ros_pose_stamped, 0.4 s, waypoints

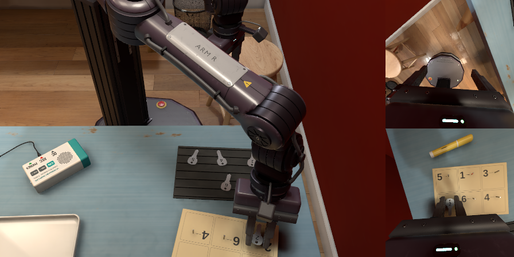R 678 -377 39, 15 -31 -94, -90 -43 0, 22. L 374 -39 71, 0 0 -100, 0 -100 0, 110. Camera 750 -681 698, -39 52 -76, 80 59 0
right_pose: {position: {x: 0.6782, y: -0.3772, z: 0.0394}, orientation: {x: 0.834, y: -0.523, z: 0.148, w: 0.093}}
right_gripper: {position: 0.0215}
left_pose: {position: {x: 0.3740, y: -0.0390, z: 0.0711}, orientation: {x: -1.000, y: 0.000, z: 0.001, w: 0.001}}
left_gripper: {position: 0.1100}

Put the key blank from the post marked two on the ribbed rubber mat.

right_pose: {position: {x: 0.6577, y: -0.3720, z: 0.0627}, orientation: {x: 0.849, y: -0.498, z: 0.150, w: 0.089}}
right_gripper: {position: 0.0190}
left_pose: {position: {x: 0.3735, y: -0.0385, z: 0.0712}, orientation: {x: -1.000, y: 0.000, z: 0.001, w: 0.000}}
